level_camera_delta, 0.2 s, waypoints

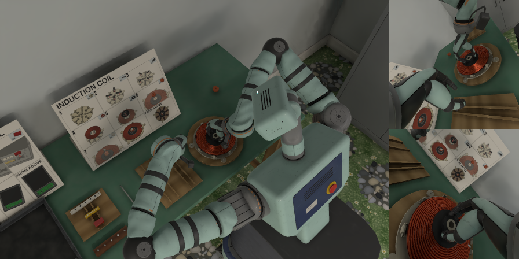R 80 1155 703, -1 100 1, -70 -1 72, 34, tips 14 15 105, 21 61 106, 6 64 106. L -45 1083 589, 1 100 0, -26 0 -97, 15, tips 13 -20 105, 12 -59 105, 6 -37 62. Base. Camera 1960, 0 84 53, 100 0 0

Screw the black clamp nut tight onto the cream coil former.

R502501501500501499502t493498500i500501500m500501500 L500500500500500500500t500500500i500500500m500500499 B500500500
